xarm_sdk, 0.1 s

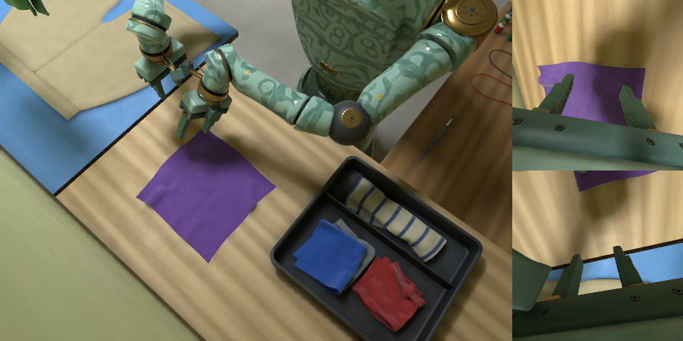R 536 -235 111, 0 2 -100, 100 -1 0, 44. L 570 -127 65, 46 -14 -87, -84 24 -48, 66. Base. Camera 855 307 933, -32 -26 -91, -65 76 1
right.set_servo_cartesian([535.7, -234.8, 111.2, 179.9, -1.1, 89.5])
right.set_gripper_position(343)
left.set_servo_cartesian([570.4, -126.5, 65.1, -151.0, -0.2, -106.2])
left.set_gripper_position(512)
base.move(0.0, 0.0, 0.0)

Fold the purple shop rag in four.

right.set_servo_cartesian([548.8, -227.7, 109.2, 179.8, -1.1, 89.5])
left.set_servo_cartesian([579.0, -95.4, 69.6, -155.4, -0.4, -103.7])
left.set_gripper_position(488)
